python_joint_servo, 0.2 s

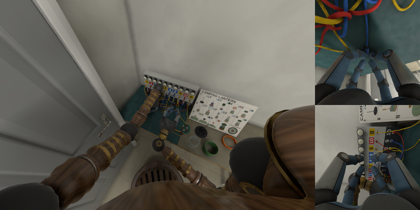R joints -35 -24 -6 119 -91 -76 -50, 511 -221 215, 81 -59 0, 42 57 -71, 36, tips 0 -28 179, 28 0 178, 0 28 179, -28 0 179. L joints -23 38 -16 56 -6 -109 92, 672 -29 33, -9 37 -93, -53 -80 -27, 20, tips 0 20 179, 19 0 179, 0 -20 179, -19 0 179. Torso joints 470. Base. Head -10 54. Camera 107 -15 904, 57 -10 -81, -18 -98 0
right.servo_j([-0.604, -0.412, -0.097, 2.070, -1.591, -1.324, -0.877])
right.gripper.move(0.036)
right.move_thumb(0.000, -0.028, 0.179)
right.move_index(0.028, 0.000, 0.178)
right.move_middle(0.000, 0.028, 0.179)
right.move_ring(-0.028, 0.000, 0.179)
left.servo_j([-0.410, 0.657, -0.272, 0.980, -0.097, -1.904, 1.606])
left.gripper.move(0.020)
left.move_thumb(0.000, 0.020, 0.179)
left.move_index(0.019, 0.000, 0.179)
left.move_middle(0.000, -0.020, 0.179)
left.move_ring(-0.019, 0.000, 0.179)
torso.move(0.470)
base.move(0.000, 0.000, 0.000)
head.move(-0.183, 0.948)

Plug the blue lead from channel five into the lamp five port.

left.servo_j([-0.406, 0.654, -0.268, 0.967, -0.093, -1.885, 1.602])
left.move_index(0.020, 0.000, 0.179)
head.move(-0.182, 0.947)
